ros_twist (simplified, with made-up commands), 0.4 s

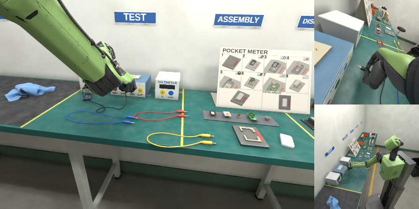R 430 -481 53, 23 -7 -97, -64 -76 -10, 0, tips 18 36 106, 19 56 108, 7 45 63, -10 43 56. Base. Camera -341 -323 367, 83 -34 -44, -37 -93 3

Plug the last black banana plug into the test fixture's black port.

twist: {linear: {x: 0.041, y: 0.093, z: -0.042}, angular: {x: 0.15, y: -0.09, z: 0.32}}
gripper: {position: 0.000}
thumb: {thumb_x: 0.000, thumb_y: 0.000, thumb_z: 0.000}
index: {index_x: 0.000, index_y: 0.000, index_z: 0.000}
middle: {middle_x: 0.000, middle_y: 0.000, middle_z: 0.000}
ring: {ring_x: 0.000, ring_y: 0.000, ring_z: 0.000}
cmd_vel: {linear: {x: 0.000, y: 0.000}, angular: {z: 0.000}}
